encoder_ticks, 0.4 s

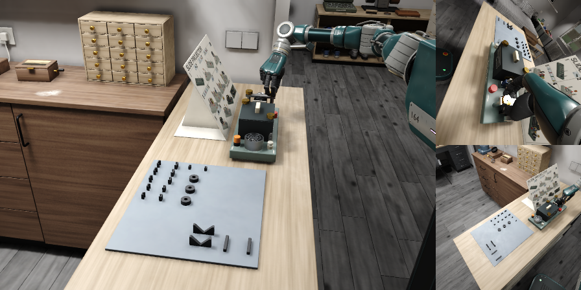R joints 114 107 -116 67 122 -84 -92, 286 -622 123, 1 0 -100, 64 77 1, 17, tips 15 33 124, 24 64 125, 6 67 125, -10 41 58, -22 41 52. Torso joints 771. Base. Camera 672 781 695, -11 -87 -49, -99 12 2
3342,3263,732,2814,3439,1092,1004,17,15,33,124,24,64,125,6,67,125,-10,41,58,-22,41,52,771,0,0,2048

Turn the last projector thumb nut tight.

3316,3372,789,2964,3345,1282,1325,1,18,58,113,22,51,121,6,52,120,-10,43,56,-21,41,52,773,0,0,2049
